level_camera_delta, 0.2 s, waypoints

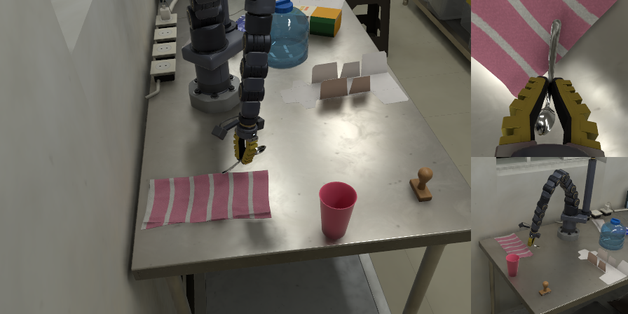R -34 732 802, -16 98 -14, -63 1 78, 1. Camera 791, -5 68 74, 100 7 0

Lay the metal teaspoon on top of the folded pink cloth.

R417500450499534500499
